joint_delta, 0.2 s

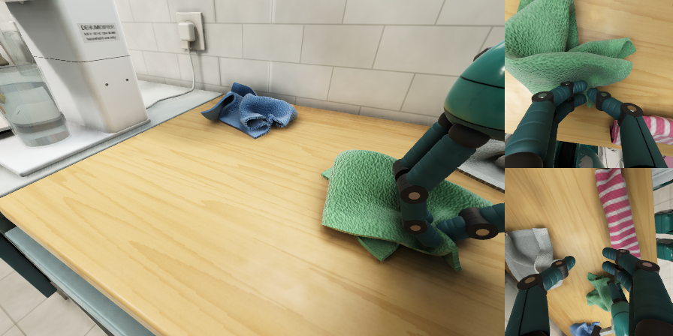R joints 93 76 -74 120 102 -87 -96, 384 -230 1024, 0 0 -100, -94 35 0, 39, tips 0 -29 145, 12 28 147, -12 28 147. L joints 111 22 -99 95 -76 66 3, 370 -60 911, 0 4 -100, 6 -100 -4, 0, tips 0 6 144, 12 -10 145, -12 -10 145. Torso joints 486. Base. Head 25 35. Camera 188 37 1060, 74 35 -57, 42 -91 0

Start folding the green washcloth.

R500497500501500500504501t500500500i500500500m500500500 L512521510517512511497500t500494498i500504499m500506497 B500500500
